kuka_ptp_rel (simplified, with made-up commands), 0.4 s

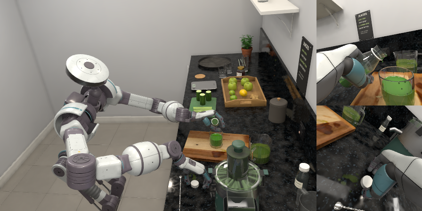R joints 139 64 -121 114 -123 56 -111, 739 -323 20, 0 0 -100, 100 -8 0, 63, tips 22 16 153, 30 100 154, 6 100 154. L joints 79 34 -54 111 -7 -71 89, 873 81 98, 68 -21 -70, -72 -38 -58, 5, tips 21 -41 152, 29 -72 153, 6 -62 153. Torso joints 408. Camera 835 -1413 1091, -19 86 -48, 98 16 -11

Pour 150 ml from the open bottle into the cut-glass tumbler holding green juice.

R: GRIP(63.2)
R: SET_index({index_x 0.1, index_y 0.0, index_z 1.1})
L: PTP_REL {A1 -0.99, A2 -0.30, A3 1.32, A4 -0.10, A5 0.54, A6 1.00, A7 2.09}
L: GRIP(0.0)
